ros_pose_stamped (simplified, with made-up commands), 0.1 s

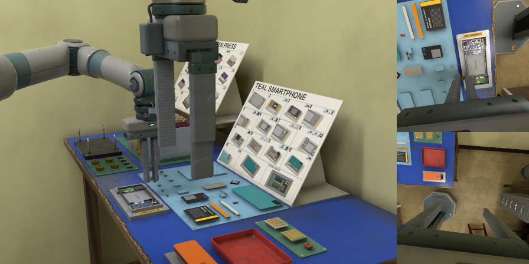R 389 -349 1119, 0 0 -100, 0 -100 0, 128. L 499 274 857, 1 1 -100, -100 -8 -1, 13. Base. Camera 219 -871 1285, 33 91 -25, 94 -35 -2
right_pose: {position: {x: 0.3889, y: -0.3488, z: 1.1186}, orientation: {x: -1.000, y: 0.000, z: 0.001, w: 0.001}}
right_gripper: {position: 0.1280}
left_pose: {position: {x: 0.4988, y: 0.2744, z: 0.8566}, orientation: {x: -0.734, y: 0.679, z: 0.000, w: 0.004}}
left_gripper: {position: 0.0135}
base: {forward: 0.0000, left: 0.0000, turn_left: 0.000}

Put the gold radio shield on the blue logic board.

right_pose: {position: {x: 0.3889, y: -0.3490, z: 1.1184}, orientation: {x: -1.000, y: 0.000, z: 0.001, w: 0.001}}
left_pose: {position: {x: 0.4612, y: 0.2187, z: 0.8547}, orientation: {x: -0.733, y: 0.680, z: 0.001, w: -0.001}}
left_gripper: {position: 0.0113}
base: {forward: 0.0000, left: -0.0001, turn_left: 0.000}
